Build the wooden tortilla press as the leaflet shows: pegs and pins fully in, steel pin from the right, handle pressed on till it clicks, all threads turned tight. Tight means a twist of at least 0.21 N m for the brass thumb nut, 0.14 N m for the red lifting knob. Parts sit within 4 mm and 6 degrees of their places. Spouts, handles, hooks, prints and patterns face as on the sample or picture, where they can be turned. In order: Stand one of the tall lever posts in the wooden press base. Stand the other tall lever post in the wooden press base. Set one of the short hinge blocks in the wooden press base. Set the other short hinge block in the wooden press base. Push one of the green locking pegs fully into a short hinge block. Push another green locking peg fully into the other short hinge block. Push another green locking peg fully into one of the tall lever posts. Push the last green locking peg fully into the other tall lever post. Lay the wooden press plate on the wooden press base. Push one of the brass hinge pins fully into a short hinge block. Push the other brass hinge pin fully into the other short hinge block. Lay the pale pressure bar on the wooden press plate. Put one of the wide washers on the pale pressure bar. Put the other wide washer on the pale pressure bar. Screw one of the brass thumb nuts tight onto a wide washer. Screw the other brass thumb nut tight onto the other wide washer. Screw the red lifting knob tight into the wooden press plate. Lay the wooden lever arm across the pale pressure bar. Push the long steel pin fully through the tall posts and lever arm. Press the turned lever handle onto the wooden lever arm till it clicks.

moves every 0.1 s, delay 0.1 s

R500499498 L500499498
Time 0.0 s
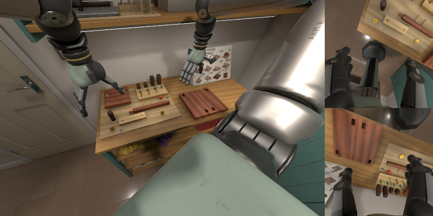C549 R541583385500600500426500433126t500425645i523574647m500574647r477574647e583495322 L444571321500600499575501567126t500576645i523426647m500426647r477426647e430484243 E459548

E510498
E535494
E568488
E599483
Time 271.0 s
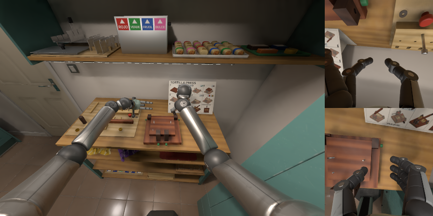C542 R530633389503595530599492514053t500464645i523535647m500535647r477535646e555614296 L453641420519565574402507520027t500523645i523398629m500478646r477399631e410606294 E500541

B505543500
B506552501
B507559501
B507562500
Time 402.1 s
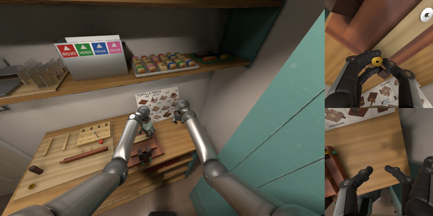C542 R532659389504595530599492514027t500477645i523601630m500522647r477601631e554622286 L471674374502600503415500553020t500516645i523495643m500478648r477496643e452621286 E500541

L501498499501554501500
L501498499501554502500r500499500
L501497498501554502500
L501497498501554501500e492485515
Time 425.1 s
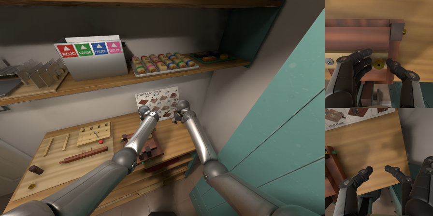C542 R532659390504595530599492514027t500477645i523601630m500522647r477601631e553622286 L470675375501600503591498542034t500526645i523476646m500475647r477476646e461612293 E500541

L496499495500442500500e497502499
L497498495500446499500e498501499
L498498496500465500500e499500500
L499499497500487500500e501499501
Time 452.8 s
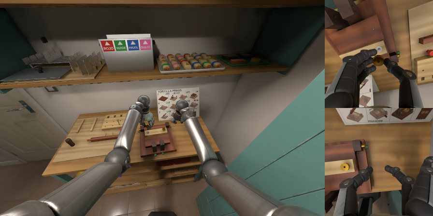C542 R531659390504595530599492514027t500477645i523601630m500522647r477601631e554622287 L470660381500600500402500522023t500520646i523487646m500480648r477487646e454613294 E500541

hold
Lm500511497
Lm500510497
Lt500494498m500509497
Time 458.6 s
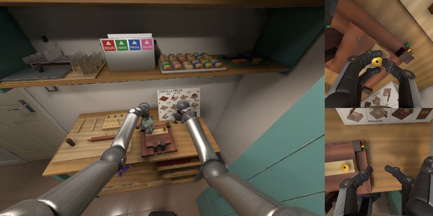C542 R532659389504595530599492514027t500477645i523601630m500522647r477601631e554623286 L471674380502600500438501578020t500515644i523499641m500478648r477499641e449612296 E500541

L501498498501550500500t500485493i500497501m500521493r500497501
L501498498501550500500t500486494i500497501m500522492r500497501e493480515
L500498498501550500500t500487495m500523492
L500498498501551500500
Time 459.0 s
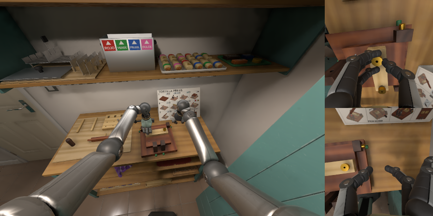C542 R532659389504595530599492514027t500477645i523601630m500522647r477601631e554623286 L471674380502600500509500600020t500515644i523496643m500477648r477497642e446604302 E500541

L500498498501549500500t500486494
L499498498500531500500
L499498499500512500500
hold
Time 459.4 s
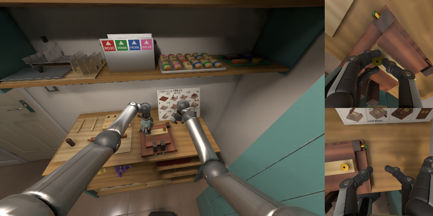C542 R532659389504595530599492514027t500477645i523601630m500522647r477601631e554623286 L472674380501600499567500574020t500516645i523495643m500478648r477495643e444598306 E500541

hold
L497498498t500489496m500518495
L497499497t500496498m500507498e499504498
L497499497t500500499m500499500
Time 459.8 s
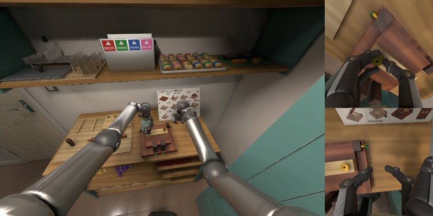C542 R532659389504595530599492514027t500477645i523601630m500522647r477601631e554623286 L472674380501600499569500572021t500516645i523495643m500478648r477495643e444597307 E500541

L498499497500497500500t500500499i500499500r500499500
L498499497500487500500i500498500m500499500r500498500
L499499498500475500500t500499500i500498500m500498500r500498500
L499499498500461500500t500501500i500497500m500497500r500497500
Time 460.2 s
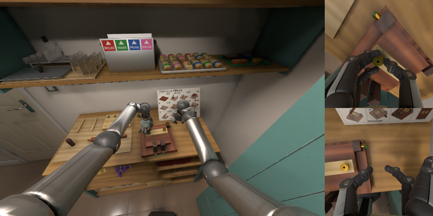C542 R532659389504595530599492514027t500477645i523601630m500522647r477601631e554623286 L471674379501600499563500577025t500519645i523495643m500477648r477495643e444599306 E500541

L498498498500450501500t500505500i500490502m500494500r500490502e505516489
L497499496500445501500t500508500i500485503m500495499r500485503
L497499495500443501500i500486503m500498499r500486503
L498498495500443501500t500504500i500490502m500501499r500490502
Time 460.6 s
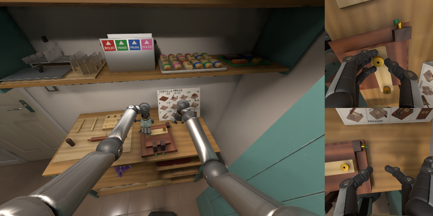C542 R532659389504595530599492514027t500477645i523601630m500522647r477601631e554623286 L470674379501600499501501600033t500523645i523486644m500472648r477486644e446606301 E500541

L500498494500444501500t500501500m500502499
L502499495500444502500m500503500r500497501
L503499496500444502500
L503499497500445501500i500499500
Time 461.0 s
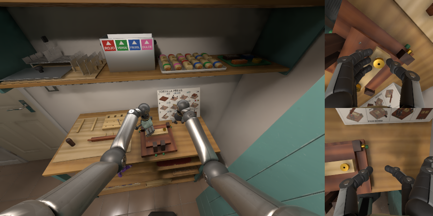C542 R532659389504595530599492514027t500477645i523601630m500522647r477601631e554623286 L470674378500600499425501566036t500527645i523477646m500474647r477477646e450614294 E500541

L504499497500444501500i500499500r500499500
L504499498500444501500
L504499500500445501500
L504500500500444501500
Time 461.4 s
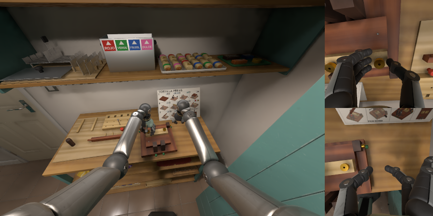C542 R532659389504595530599492514027t500477645i523601630m500522647r477601631e554623286 L471674377500600499401500489034t500527645i523476646m500475647r477475647e452617290 E500541

L503499501500444501500
L502499502500445501500
L502498502500445501500
L501499502500444501500
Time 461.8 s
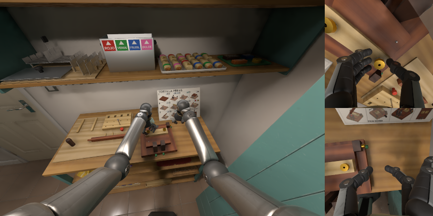C542 R532659390504595530599492514027t500477645i523601630m500522647r477601631e554623286 L473674378501600498442499419034t500527645i523476646m500475647r477475647e454617290 E500541

L500499503500444501500
L500498503500445502500
L499498502499444501500
L498499502500444501500
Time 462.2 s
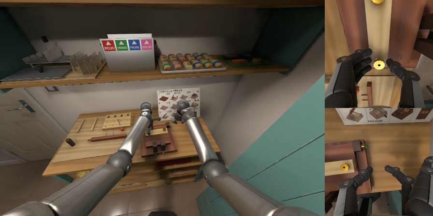C542 R532659390504595530599492514027t500477645i523601630m500522647r477601631e554623286 L473674380501600498521498402034t500527645i523476646m500475647r477475647e456614292 E500541

L497499502500444501500e512482513
L497499500499445501500
L496498500499445502500
L495498499500444502500
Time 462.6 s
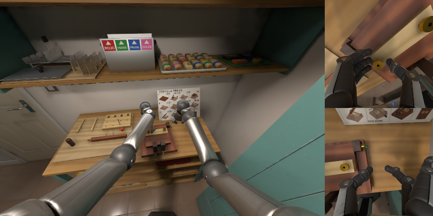C542 R532659389504595530599492514027t500477645i523601630m500522647r477601631e554623286 L472674381502600498587497450034t500527645i523476646m500475647r477475647e460608296 E500541

L496498498500444501500
L496499496500444501500
L496498496499444501500
L496498495499444501500
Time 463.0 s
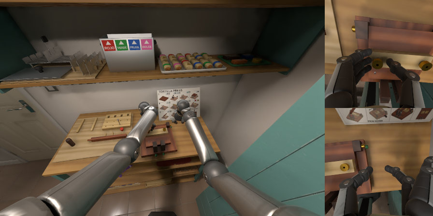C542 R532659389504595530599492514027t500477645i523601630m500522647r477601631e554623286 L470674381502600500595498531034t500527645i523476646m500475647r477475647e465602300 E500541

L497498495499445502500
L498499494499445502500
L499498495500445501500
L499499494500444501500e502497501
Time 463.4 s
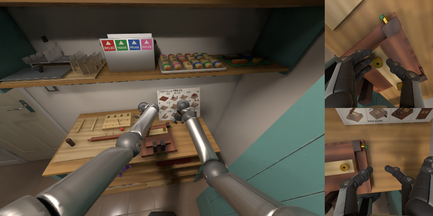C542 R532659389504595530599492514027t500477645i523601630m500522647r477601631e554623286 L469674380501600499541500591034t500527645i523476646m500475647r477475647e467596303 E500541

L499498494500447501500e499504498
L499499495500467501500e498504499
L499499497500488500500e498500501
hold
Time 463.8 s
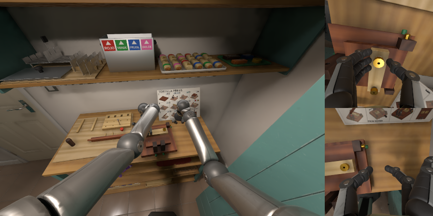C542 R532659389504595530599492514027t500477645i523601630m500522647r477601631e554623286 L469674379500600500472500596034t500527645i523476646m500475647r477475647e468597302 E500541

hold
hold
hold
L498498497
hold
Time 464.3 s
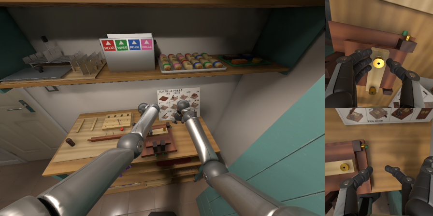C542 R532659389504595530599492514027t500477645i523601630m500522647r477601631e554623286 L469674379501600500471500596034t500527645i523476646m500475647r477475647e468597302 E500541

hold
hold
L497499499t500496500i500503500m500504500r500504500
L495500500t500492500i500507500m500508500r500507500e495500502
Lt500489500i500510500m500506500r500510500e495500502
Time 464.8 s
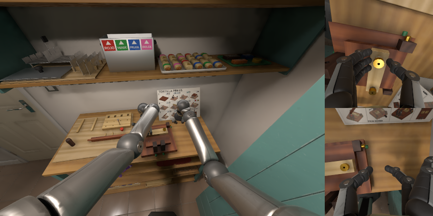C542 R532659389504595530599492514027t500477645i523601630m500522647r477601631e553623286 L469674379501600500471500596033t500526645i523476646m500476647r477476647e468597302 E500541

L498499498500502500500t500494500i500505500m500502500r500505500
L499498500500512500500t500494500i500505500m500500499r500505500e495505499
L499499501500524500500t500496498i500501499m500505498r500502499e491512496
L499500501500538500500t500485493i500507497m500513496r500508497
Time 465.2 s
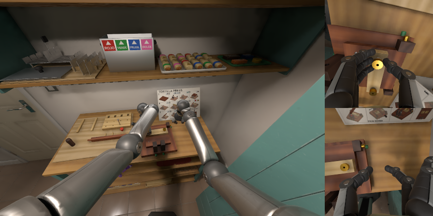C542 R532659389504595530599492514027t500477645i523601630m500522647r477601631e553623286 L468674379501600500478500597022t500518645i523484647m500478647r477483647e466598302 E500541

L500499501501550500500t500475486i500512495m500519494r500514494
L502499501501555499500t500472484i500513495m500520493r500516493e491514493
L503498500501557499500t500472484i500511496m500520493r500518493
L504498499501556499500i500506498
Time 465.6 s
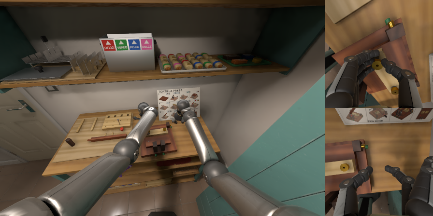C542 R532659389504595530599492514027t500477645i523601630m500522647r477601631e554622286 L468674381500600500544500590014t500513643i523494642m500482646r477484646e463604299 E500541

L504498498501556499500t500475486i500502499m500518493
L504498497501555499500t500477488i500499501m500517494r500517493
L504498496501556499500t500478488i500498501m500516494
L503499495500557499500t500479490i500497502m500515495r500516494
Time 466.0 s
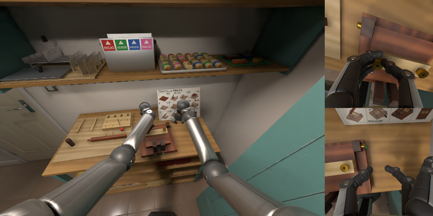C542 R532659389504595530599492514027t500477645i523601630m500522647r477601631e553623286 L470674381500600500596500528013t500513643i523500640m500482646r477484646e459611295 E500541

L503499495500556499500t500480490r500515494
L502499494500556499500t500481491i500498501
L501499494500556498500t500482491m500514495
L499499493500556498500t500482492i500498500r500514495
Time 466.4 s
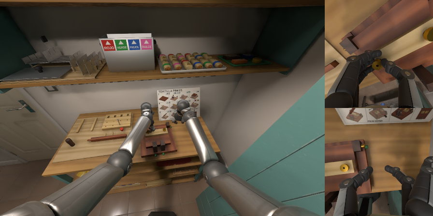C542 R532659389504595530599492514027t500477645i523601630m500522647r477601631e553623286 L472674380499600500584500446014t500513643i523497642m500482647r477484646e455615292 E500541

L498499493501556498500t500483492
L497499494500555499500
L497499494500555499500m500513495
L496499495500556499500
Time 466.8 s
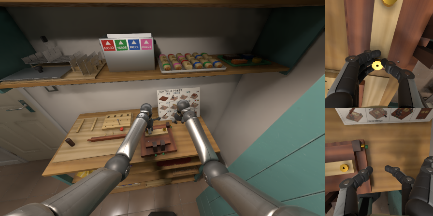C542 R532659389503595530599492514027t500477645i523601630m500522647r477601631e553623286 L473674378500600500517500402014t500514644i523495642m500482647r477484646e453618289 E500541

L495499496500556499500m500514495
L494499497500556499500
L494499498500556499500
L494499499499555499500e494486515
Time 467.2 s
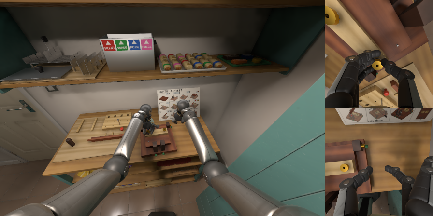C542 R532659390504595530599492514027t500477645i523601630m500522647r477601631e553623287 L472674377500600501438501422014t500514644i523495642m500482647r477484646e452619289 E500541

L495499500499555499500
L495499501500555499500
L496499502500555499500
L497499503500556499500
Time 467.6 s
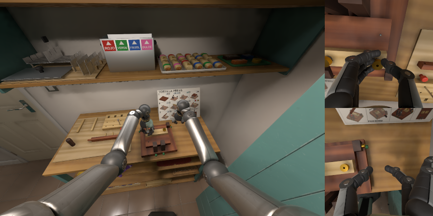C542 R532659390504595530599492514027t500477645i523601630m500522647r477601631e554623287 L470674377500600500400500494014t500514644i523495642m500482647r477484646e450615294 E500541

L498498504499557499500
L499499504499556499500e489475520
L501499504500555499500e491477517
L502498504500555499500e493476517
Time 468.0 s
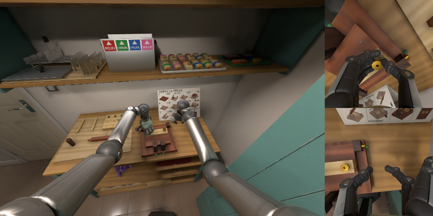C542 R532659390504595530599492514027t500477645i523601630m500522647r477601631e554622287 L469675378500600500429500570014t500514644i523495642m500482647r477484646e445607301 E500541

L503498504500555499500e495476516
L504498504500556499500e498477514
L505498503500557499500
L506498502500557499500
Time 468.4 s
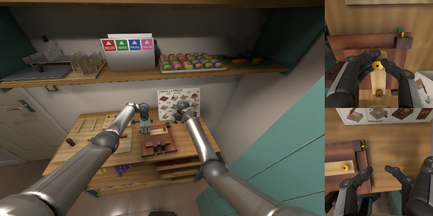C542 R532659390504595530599492514027t500477645i523601630m500522647r477601631e554622286 L468674380500600500503500600014t500514644i523495642m500482647r477484646e443598307 E500541

L507498501500552499500
L506498499501532499500
L504498498501511499500
hold
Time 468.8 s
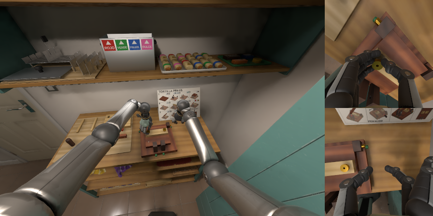C542 R532659389504595530599492514027t500477645i523601630m500522647r477601631e554623286 L469674381499600500567501574014t500514644i523495642m500482647r477484646e443591309 E500541

L503498497500500499500
hold
hold
L502498496t500487495m500511497r500511496
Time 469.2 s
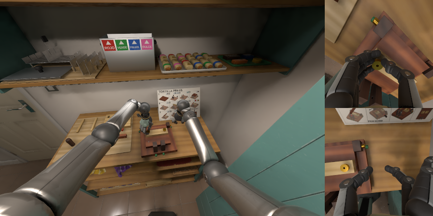C542 R532659389504595530599492514027t500477645i523601630m500522647r477601631e554623286 L470674381500600500569500572014t500514644i523495642m500482647r477484646e443591310 E500541

L501498495t500496498m500504499r500504499
Lt500501500m500499500r500499500
L501499496500497499500i500499500
L501499496500487499500i500498500m500499500r500499500
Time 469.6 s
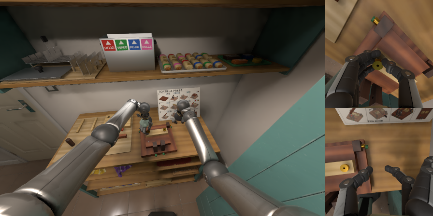C542 R532659389504595530599492514027t500477645i523601630m500522647r477601631e554623286 L469674380500600500569500572017t500516644i523495642m500482647r477484646e443592309 E500541

L500499495500475500500t500500499m500499500r500499500
L500499494501460500500t500502500i500496501m500497500r500497500e500512494
L500499494501449500500t500507500i500489502m500493500r500493500e500517491
L500499493500444500500t500510500i500486503r500493500e502516491
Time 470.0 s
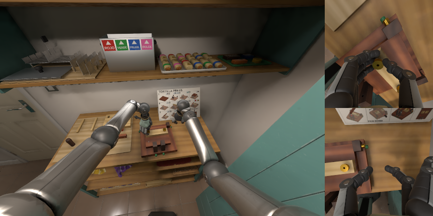C542 R532659389504595530599492514027t500477645i523601630m500522647r477601631e554623286 L469674380500600500541500591021t500518644i523493642m500480647r477482647e442595308 E500541

L501498493500444500500t500509500i500487503m500496500r500496500e505515491
L502498494501443500500t500505500i500491502m500500499r500498500e507517489
L503499495501444501500t500501501e508517488
L503499495500444501500i500497501m500501500e510517487
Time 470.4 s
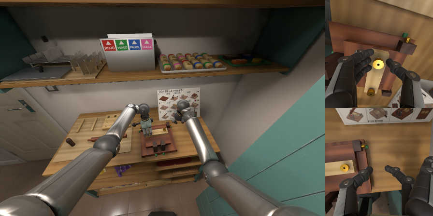C542 R532659389504595530599492514027t500477645i523601630m500522647r477601631e554623286 L469674378500600501459499591035t500527644i523479646m500474647r477476647e444603303 E500541

L504498495500444500500
L503498496501445501500
L504499497501444501500i500499500
L504499498501444501500
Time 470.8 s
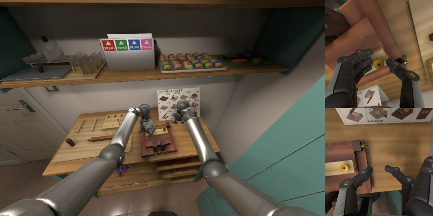C542 R532659389504595530599492514027t500477645i523601630m500522647r477601631e554623286 L470674377499600500405499531034t500527645i523476647m500475647r477475647e448612296 E500541

L504499500500444500500
L503499501500445500500
L503499501501444501500
L503499501501444501500
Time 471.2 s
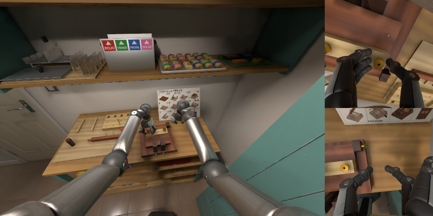C542 R532659390504595530599492514027t500477645i523601630m500522647r477601631e554623286 L472674377500600499413499450034t500526645i523475647m500475647r477475647e451616292 E500541

L502499502501444501500
L501499502501444501500
L500499502500444501500
L499499503500444501500
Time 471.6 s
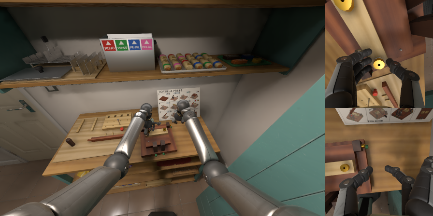C542 R532659390504595530599492514027t500477645i523601630m500522647r477601631e554623286 L473674379500600499480499402034t500526645i523475646m500475647r477475647e453617291 E500541

L498498503501444501500
L497499502501445501500
L496499502501444501500
L496499501501444501500
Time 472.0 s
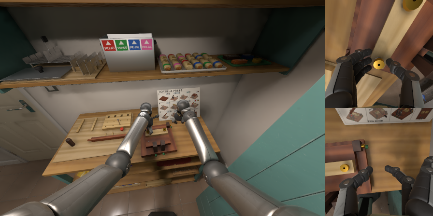C542 R532659389504595530599492514027t500477645i523601630m500522647r477601631e554623286 L472674380500600499559499419034t500526645i523475646m500475647r477475647e455615292 E500541

L496499500500444501500
L496498499500444501500
L496498498500445501500
L496499498501445501500
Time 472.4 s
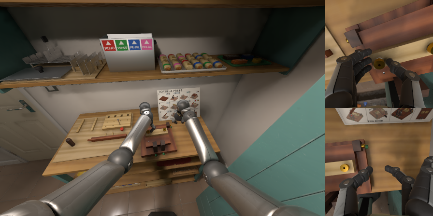C542 R532659389504595530599492514027t500477645i523601630m500522647r477601631e554623286 L470674381501600499600499490034t500526645i523475646m500475647r477475647e457612294 E500541

L496498497501445501500
L496499495500444501500
L496498495500444501500e510485509
L497499495500444501500e510485508
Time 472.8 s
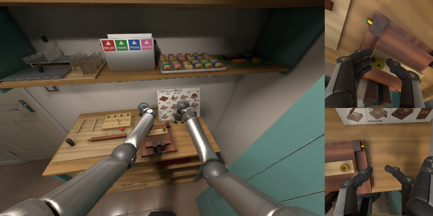C542 R532659389504595530599492514027t500477645i523601630m500522647r477601631e554623286 L469674381501600500574499567034t500526645i523475646m500475647r477475647e461607297 E500541

L498499494500444501500e510484508
L500498493500445500500e507490505
L499498494500447501500e502497502
L499499496500468501500
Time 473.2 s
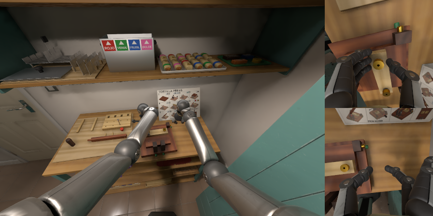C542 R532659389504595530599492514027t500477645i523601630m500522647r477601631e554623286 L468674379500600501499499600034t500526645i523475646m500475647r477475647e465603299 E500541

L499499497500489500500
hold
hold
L499498499t500497500i500502500m500502500r500502500
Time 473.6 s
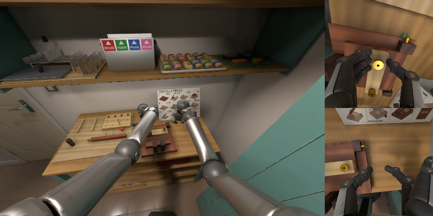C542 R532659389504595530599492514027t500477645i523601630m500522647r477601631e554623286 L468674378500600501471499596034t500526645i523475646m500475647r477475647e465603299 E500541

L499498500t500494500i500505500m500506500r500505500
L499498500i500508500m500509500r500509500
L500499499500502500500t500494500m500506500r500505500
L500498499500512500500t500494500i500505500m500501500r500505500
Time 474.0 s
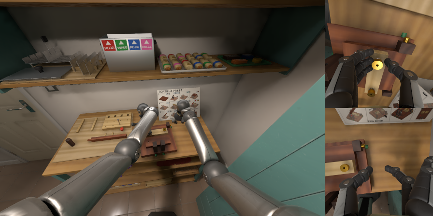C542 R532659389504595530599492514027t500477645i523601630m500522647r477601631e554623286 L468674379500600500471500596024t500522645i523481647m500480647r477481647e465603299 E500541

L499498501500524500500t500494500i500505500m500500499r500505500
L499499502500538500500t500492497i500503499m500507498r500505499
L500499502500550500500t500483491i500508496m500514495r500509496e490512494
L501499502501555500500t500477487i500511495m500519493r500513494
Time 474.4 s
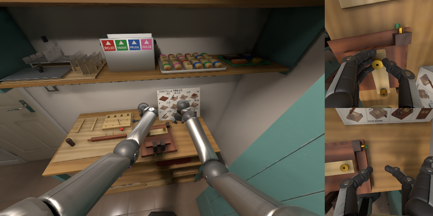C542 R532659390504595530599492514027t500477645i523601630m500522647r477601631e553623286 L468674380500600500515500599020t500516645i523486646m500479647r477484647e463604299 E500541

L502499501501555500500t500477487m500519493r500514494
L503498500500555500500t500476486i500507497m500520493r500515494
L503498499500557499500t500475485i500504498m500521492r500516493
L503498498500557499500t500474485i500504499m500522492r500518493
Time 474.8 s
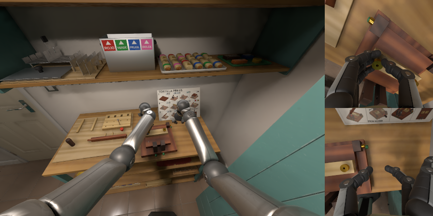C542 R532659389504595530599492514027t500477645i523601630m500522647r477601631e554623286 L470675381499600500583501556016t500514643i523496641m500481647r477484646e459610295 E500541

L503498497500556499500
L503498496500555499500
L502498495500555499500t500475486
L501498494500556499500t500476487i500499500m500520492r500517493
